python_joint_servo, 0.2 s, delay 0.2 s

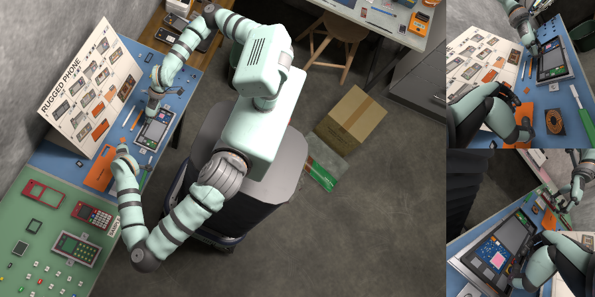R joints 60 39 -81 104 78 -53 4, 369 -21 820, 4 -13 -99, 4 99 -13, 10, tips 14 23 91, 14 56 91, 6 36 62. L joints 24 65 -44 123 -141 55 173, 374 196 863, -1 0 -100, -65 76 0, 14, tips 14 -21 91, 14 -58 92, 5 -36 62. Torso joints 294. Base. Camera 80 625 2297, -1 -40 -92, -91 -38 17
right.servo_j([1.050, 0.680, -1.422, 1.812, 1.362, -0.932, 0.068])
right.gripper.move(0.010)
right.move_thumb(0.014, 0.023, 0.091)
right.move_index(0.014, 0.056, 0.091)
right.move_middle(0.006, 0.036, 0.062)
left.servo_j([0.420, 1.133, -0.776, 2.151, -2.467, 0.968, 3.017])
left.gripper.move(0.014)
left.move_thumb(0.014, -0.021, 0.091)
left.move_index(0.014, -0.058, 0.092)
left.move_middle(0.005, -0.036, 0.062)
torso.move(0.294)
base.move(0.000, 0.000, 0.000)

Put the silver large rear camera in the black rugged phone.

right.servo_j([0.989, 0.850, -1.409, 1.991, 1.231, -0.915, 0.096])
right.move_thumb(0.015, 0.023, 0.091)
left.servo_j([0.420, 1.132, -0.776, 2.153, -2.470, 0.970, 3.019])
